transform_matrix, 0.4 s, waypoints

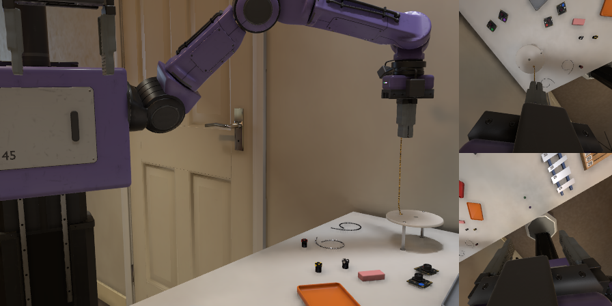R 423 23 1184, 0 0 -100, 0 -100 0, 94. L 314 730 1054, 0 0 -100, -38 -92 0, 1. Base. Camera 1008 -32 1156, -89 43 -15, 43 90 -1
right matrix: 1.000 0.000 -0.001 0.423 0.000 -1.000 0.000 0.023 -0.001 0.000 -1.000 1.184; gripper: 0.094
left matrix: 0.924 -0.383 0.000 0.314 -0.383 -0.924 0.005 0.730 -0.002 -0.004 -1.000 1.054; gripper: 0.001
base: 0.000 0.000 0.000

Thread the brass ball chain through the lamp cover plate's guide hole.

right matrix: 1.000 0.000 0.000 0.423 0.000 -1.000 0.000 0.023 0.000 0.000 -1.000 1.184
left matrix: 0.924 -0.384 0.001 0.318 -0.384 -0.924 0.006 0.734 -0.001 -0.006 -1.000 1.044; gripper: 0.000
